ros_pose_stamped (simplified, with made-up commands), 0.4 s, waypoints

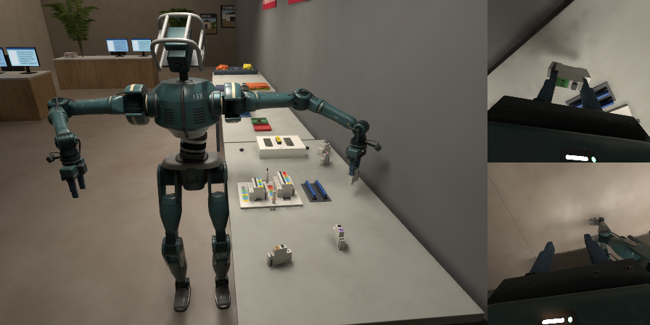R 330 -413 145, -1 -1 -100, -100 0 1, 58. L 187 768 115, 0 0 -100, 70 -71 0, 43. Base. Camera 1430 165 752, -91 6 -42, 7 100 0
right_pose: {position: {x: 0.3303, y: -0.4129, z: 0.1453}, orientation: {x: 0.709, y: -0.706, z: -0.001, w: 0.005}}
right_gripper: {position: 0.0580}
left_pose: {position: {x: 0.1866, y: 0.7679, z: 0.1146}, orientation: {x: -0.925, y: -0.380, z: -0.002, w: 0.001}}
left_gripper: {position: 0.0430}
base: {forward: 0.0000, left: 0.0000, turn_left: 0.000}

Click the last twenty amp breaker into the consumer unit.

right_pose: {position: {x: 0.3303, y: -0.4128, z: 0.1455}, orientation: {x: 0.709, y: -0.706, z: -0.001, w: 0.005}}
left_pose: {position: {x: 0.1854, y: 0.7679, z: 0.1782}, orientation: {x: -0.925, y: -0.380, z: -0.001, w: 0.000}}
left_gripper: {position: 0.0320}
base: {forward: 0.0002, left: -0.0002, turn_left: 0.000}
